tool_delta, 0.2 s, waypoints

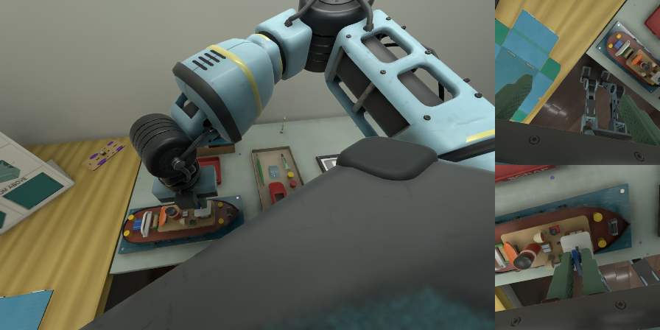R -118 383 159, 0 100 0, 99 0 14, 12. L -407 114 14, 0 100 0, 84 0 54, 110. Base. Head -32 54. Camera 516, 0 81 58, 100 0 0

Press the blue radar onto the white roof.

R502500518500500498498 L500500500500500500500 B500500500 E502499
